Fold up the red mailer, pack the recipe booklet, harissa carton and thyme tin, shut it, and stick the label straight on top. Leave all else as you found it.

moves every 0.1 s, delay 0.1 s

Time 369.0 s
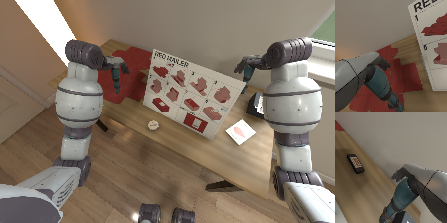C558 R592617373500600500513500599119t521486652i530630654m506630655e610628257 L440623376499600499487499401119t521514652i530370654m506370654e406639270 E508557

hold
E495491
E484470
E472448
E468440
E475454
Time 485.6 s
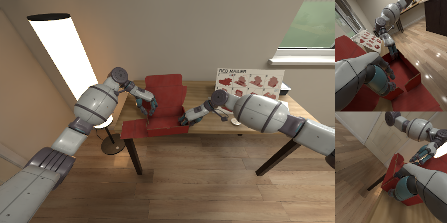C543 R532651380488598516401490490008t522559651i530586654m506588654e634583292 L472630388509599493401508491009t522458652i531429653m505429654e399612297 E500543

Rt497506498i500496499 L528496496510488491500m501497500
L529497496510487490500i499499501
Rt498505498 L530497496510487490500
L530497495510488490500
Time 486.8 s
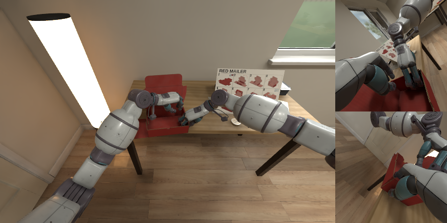C543 R532651380488598516401490490008t521558652i530586654m506588653e634583292 L515627390531589532418543461012t522458653i530426655m506426654e417635281 E500543

Rt499505498 L527515507t500501500
Rt500505498i500497499 L516517504
Rt500504498i500498499 L506512501
Rm500497499
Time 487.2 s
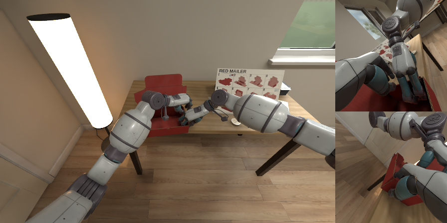C543 R532651380488598516401490490008t521558652i530586654m506588653e633583292 L527632394531589533418543461013t522459653i530426655m506426654e426635284 E500543

L499500500
Rt500507498i499496499m501496499
Rt500508497
Ri500495499
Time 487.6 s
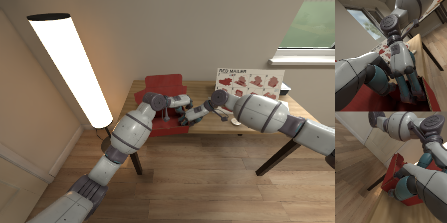C543 R532651380488598516401490490008t521558652i530586654m506588653e634583292 L527633394531589533418543462013t522459653i530426655m506426654e426636283 E500543

R500499499 L500499499
Rt500506498m500495498
L500499499
hold
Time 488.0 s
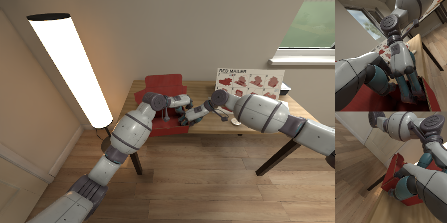C543 R532651380488598516401490490007t522559652i530586654m506587653e634583292 L527633393531589533418543462013t522459653i530426655m506426654e426636283 E500543

hold
L499500501500499500500t500499500i500503499m500501500
L498500502500498500500t500496500i500506499m500504500
L497501502500498500500
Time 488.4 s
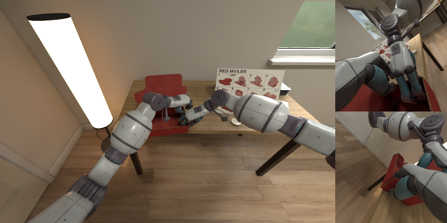C543 R532651379488598516401490490007t522559652i530586654m506587653e634583292 L527633394531589534419543461012t522459653i530427654m506426654e426636283 E500543

Rt500505498i500497499m500496499 L497501503500498500500t500496500i500504500m500504500
L497501503500498500500t500497500i500503500m500504500
L498501502501498500500t499497500i500504500m500504500
L498501502501498500500t499497500m500504500
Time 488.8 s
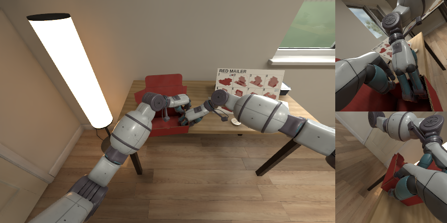C543 R532651380488598516401490490007t522559652i530586654m506587653e634583292 L526633395530589534420543458001t522454653i530433654m506432654e426636283 E500543

L498502502500498500500t500496500m500503500
L498505502500498500500t500496500m500502500
L499509501t501500500m499500500
L500511500t501494498i499505499m500502499
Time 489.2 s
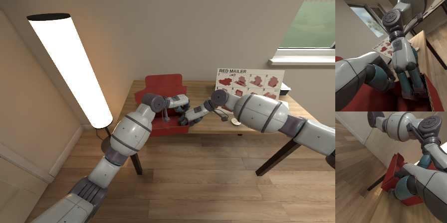C543 R532651380488598516401490490007t522559652i530586654m506587653e634583292 L525635396529589536421543457000t521451653i530435654m506435654e427637282 E500543

L500510500t501491497i499507498m500503499
Rt500506498i499496500 L500514500t501495499i500504499m501502500
L500517501
L500518501
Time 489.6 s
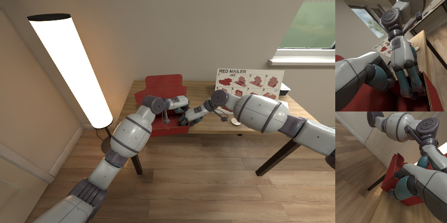C543 R532651380488598516401490490008t521558652i530585654m506587653e634583293 L525636396530588537422545457000t521448652i530437654m506434654e427638281 E500543

Ri500498500
Rt501506498m500497499
Rt501505498i500499499m500498499
Rt501504499i500500499m500499500
L501520501e504504496
L501523501
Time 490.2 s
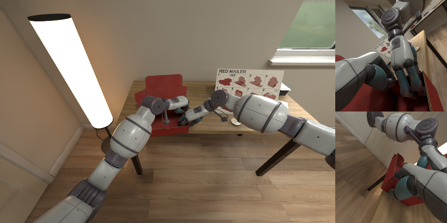C543 R532651380488598516401490490008t521558652i529586654m506587653e634583293 L525636396530587538422545457000t521448652i530436654m506434654e426638281 E500543

Rt501506498i500498500m500497499
hold
hold
Rt501505498i500499500m500498499 L501525502
L501528502
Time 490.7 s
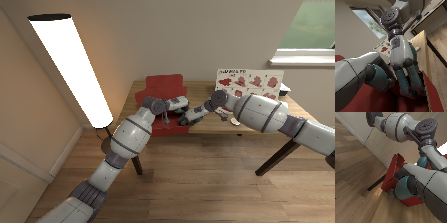C543 R532651380488598516401490490009t521557653i529586654m506587653e634583293 L525636396530587539422546458000t521447652i530436655m506433654e427639281 E500543

hold
hold
L501528502
Rt502505498
hold
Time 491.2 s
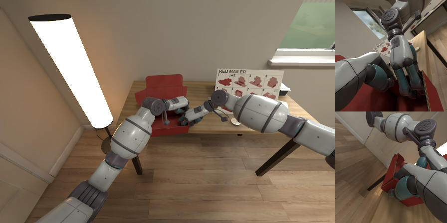C543 R532650380488598517401490490009t521557652i529586654m506587653e634583293 L525636397531587539422547458000t521447652i530435655m506432654e427639280 E500543

Rt502506498 L501531502
Ri500498500m500497499 L501533502
Rt502507498 L501534502
hold
Rt502506498
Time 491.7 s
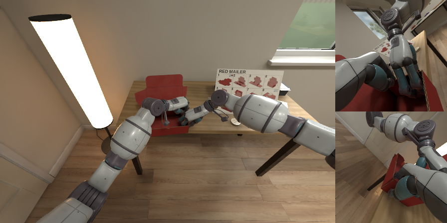C543 R532650380488598517401490490008t521557652i529586654m506587653e634583294 L525636397531586540422547458000t521446652i530435655m506432654e427639280 E500543

hold
Rt502507497
Rt503516494i500493498m500495499
Rt504522490i500488497m500492498
hold
hold
R500502503
R500504503
R500505503
R500506503
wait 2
L502525502
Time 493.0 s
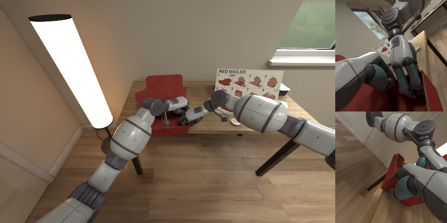C543 R532651381488598517401490490006t521559652i530585654m506586653e634583294 L525636397531586540422547458000t521446652i530435655m506432654e427639280 E500543

L502517502
R501503503 L502509503
R500501502m501492497 L502503502
R500500502 L500501501
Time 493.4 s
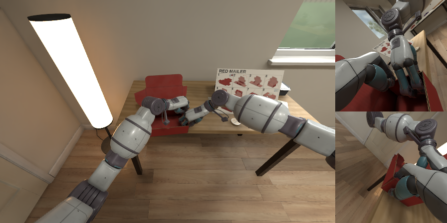C543 R532650380488598516401489490004t521560651i530584654m506586653e634583292 L525636396530587538422545457000t521447652i530436655m506433655e427638281 E500543

Rt503518492m500492497 L498501501
R500500501 L498503500t501498499
L499505500
R500502500 L499510499
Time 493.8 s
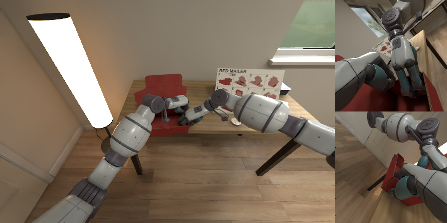C543 R532650379488598516401490490004t522560651i530584654m506585653e634583292 L524635396529588536421544457000t520448652i530436655m506434655e427638281 E500543

R500504500e500498501 L499514499
R500504500 L499519500
R500505501 L500523500
R500506501 L500527500m500504499
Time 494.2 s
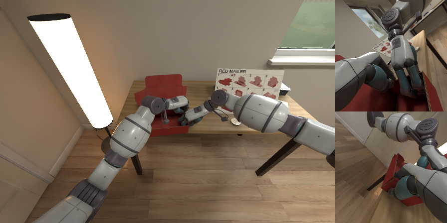C543 R532651380488598517401490490004t521560651i530584654m506585653e634582293 L524636396530588538422545457000t520448652i530436655m506433655e426638281 E500543

L500530500
R500506501 L500532501
L500534501
hold
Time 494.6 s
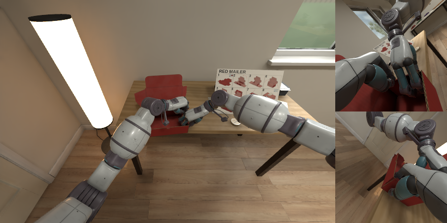C543 R532651381488598517401490490004t521560651i529584654m505585653e634583294 L524637397531587539422547458000t521447652i530435655m506432654e426639281 E500543

hold
L501534502
hold
L501532502
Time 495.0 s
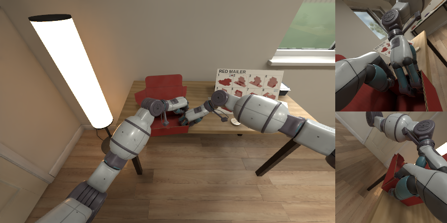C543 R532651381488598517401490490004t521560651i529584654m505585653e634583294 L524637397532586540423548458000t521447652i530434655m506431654e426639280 E500543

L501524502
R500504501 L501514502
R500503501 L501505502
R500502501 L501498501
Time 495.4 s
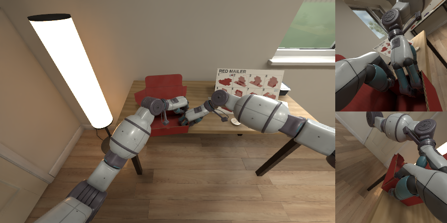C543 R532651380488598517401489490004t521560651i529584654m505586653e634582293 L524636396530587538422546458000t521447652i530435655m506432655e426639280 E500543

R500501501 L499496501
L498495500
R500501500 L497497500t501498499
Rt504517493m501491496 L497501499t501496499i499505498
